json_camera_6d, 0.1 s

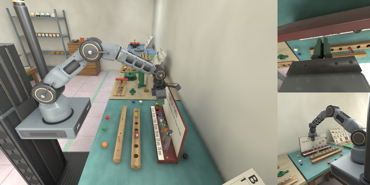R 132 57 778, 15 86 49, 1 50 -87, 6. Base. Camera 1388, 2 -87 -50
{"arm": {"position": [0.132, 0.057, 0.778], "rotation": [0.989, -0.131, -0.064, 0.010, 0.498, -0.867], "gripper": 0.006}, "base": [0.000, 0.000, 0.000]}

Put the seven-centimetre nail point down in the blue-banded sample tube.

{"arm": {"position": [0.136, 0.060, 0.778], "rotation": [0.989, -0.136, -0.066, 0.010, 0.498, -0.867], "gripper": 0.000}, "base": [0.000, 0.000, 0.000]}
